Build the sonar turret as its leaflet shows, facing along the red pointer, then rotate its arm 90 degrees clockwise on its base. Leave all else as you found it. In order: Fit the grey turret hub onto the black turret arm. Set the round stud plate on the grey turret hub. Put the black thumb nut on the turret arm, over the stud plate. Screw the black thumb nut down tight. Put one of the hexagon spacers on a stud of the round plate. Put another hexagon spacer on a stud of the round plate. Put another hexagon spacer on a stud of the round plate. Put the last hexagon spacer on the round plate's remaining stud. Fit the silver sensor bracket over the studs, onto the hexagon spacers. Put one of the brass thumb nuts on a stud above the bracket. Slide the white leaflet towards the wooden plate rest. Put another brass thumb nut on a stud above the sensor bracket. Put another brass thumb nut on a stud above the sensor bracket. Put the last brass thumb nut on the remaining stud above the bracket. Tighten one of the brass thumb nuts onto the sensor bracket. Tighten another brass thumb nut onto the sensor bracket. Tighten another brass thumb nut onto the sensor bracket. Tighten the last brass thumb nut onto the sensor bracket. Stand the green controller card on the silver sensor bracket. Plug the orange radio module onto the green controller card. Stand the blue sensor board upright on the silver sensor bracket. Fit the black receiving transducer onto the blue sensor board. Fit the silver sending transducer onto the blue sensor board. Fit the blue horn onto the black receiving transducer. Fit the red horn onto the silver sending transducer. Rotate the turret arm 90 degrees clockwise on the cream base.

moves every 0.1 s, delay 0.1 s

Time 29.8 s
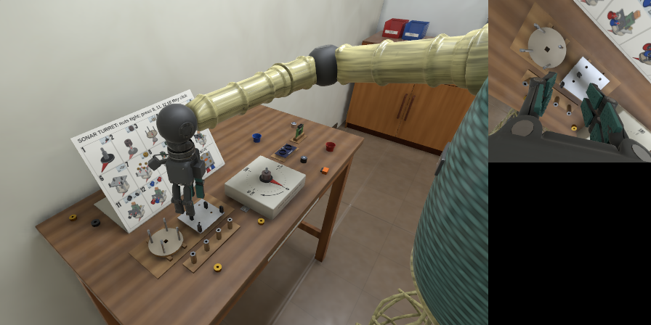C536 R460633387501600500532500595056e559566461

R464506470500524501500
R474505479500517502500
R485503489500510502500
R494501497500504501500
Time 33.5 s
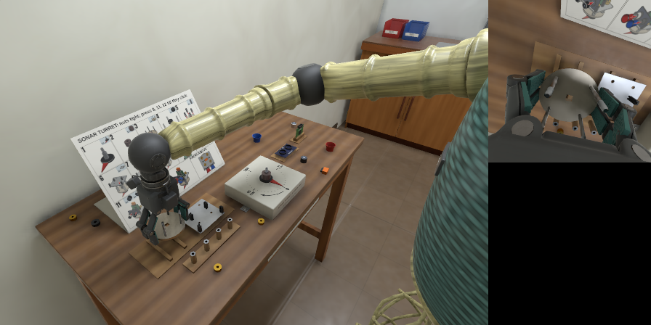C536 R450642379499600501562500579090e548574449

R548488539e548494538
R548491540e551496535
R548491540e552492533
R549491540e554489531
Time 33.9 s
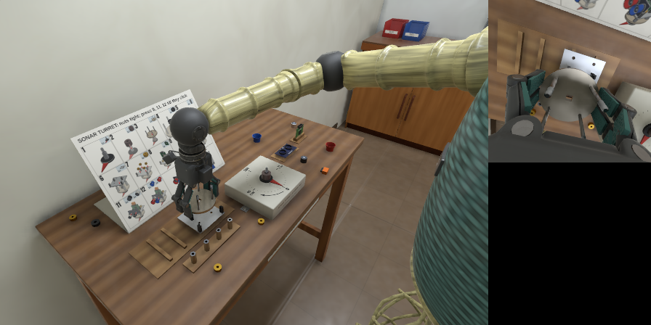C536 R470636396499600500562500579090e568571465

R549491540e555489528
R549491540e557488525
R548491540e558487522
R548491539e559487519
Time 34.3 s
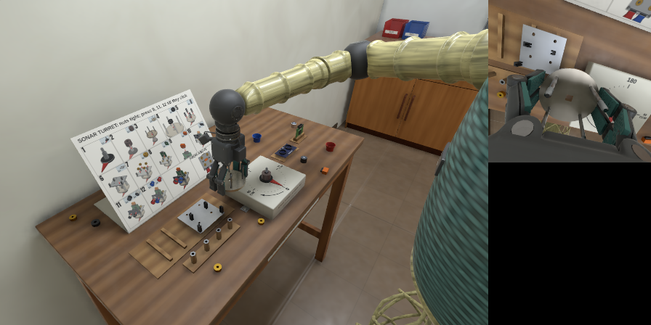C536 R491632413499600501562500579090e592566477

R547491537e559487516
R541493532e551488511
R533496526
R520504517
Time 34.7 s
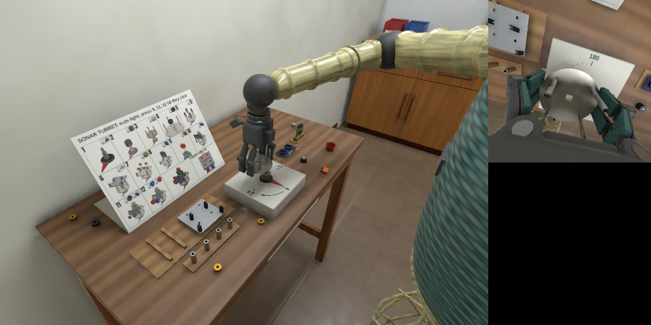C536 R511629428499600500562500579090e617561484

R509511508
R503512503
R501509501
R501506500
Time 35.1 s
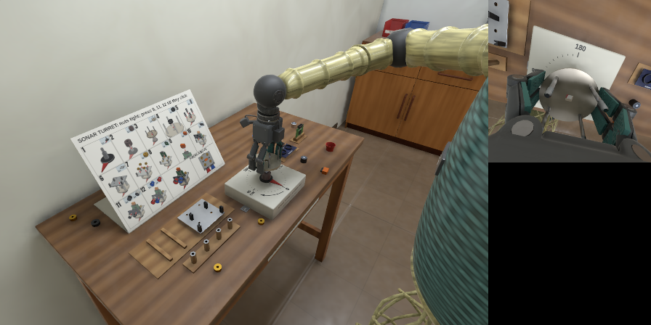C536 R516632433500600500562500579090e624560485

R501505500
R500503500
R499502500
hold
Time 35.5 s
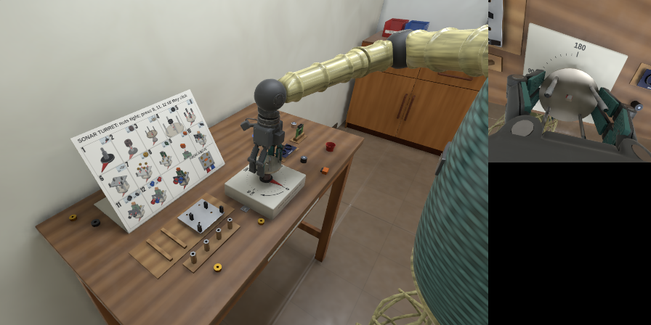C536 R516635433500600500562500579090e624561484

R500500499
hold
hold
hold
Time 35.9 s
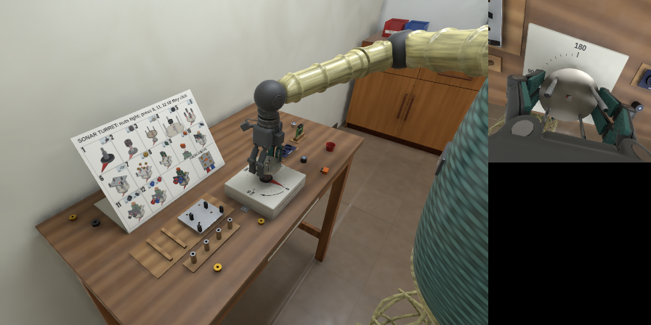C536 R516635433500600500562500579090e624561484

R500499499
R501500498
R501501497
R500503498
R500505499
R500505500
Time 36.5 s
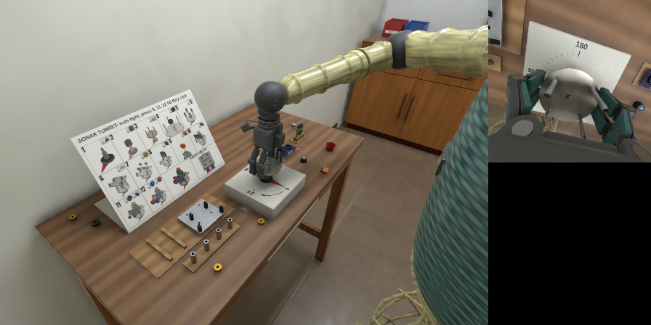C536 R517636433500600500562500579090e624561484

R500505500
R500505500e500507498
R500505499e500507498
R500505499e499503499
